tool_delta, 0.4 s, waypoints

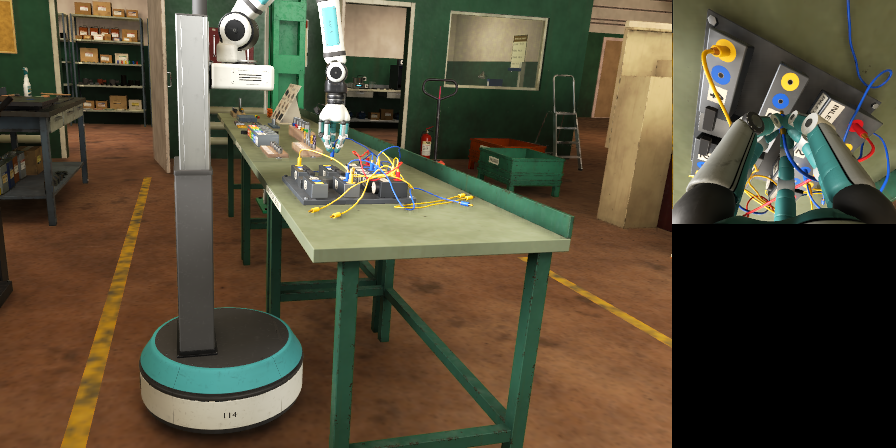R 3 268 1973, 0 100 0, 97 0 -24, 10, tips 0 -14 148, 10 -5 147, 8 9 149, -4 12 150, -12 -7 148. Base. Camera 1259, 1 26 96, 100 -4 0

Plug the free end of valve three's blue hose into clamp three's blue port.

R504489517500500500491t500504498i497502499m493496497r506493496l504503498 B500500500
